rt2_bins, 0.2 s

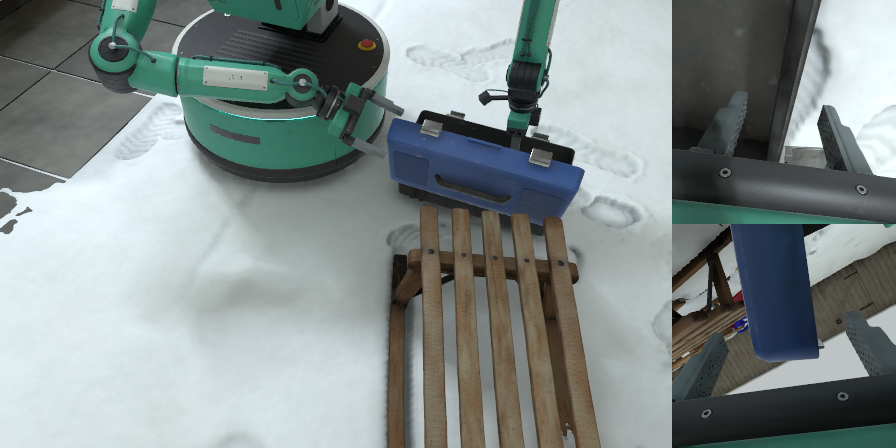R 265 386 302, -11 93 -36, -94 2 35, 100. L -30 653 120, -4 14 -99, -100 3 4, 60. Camera 1180 626 1076, -61 -24 -75, -37 93 1

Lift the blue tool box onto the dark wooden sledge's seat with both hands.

0 126 146 121 128 128 128 23 129 128 122 128 128 128 208
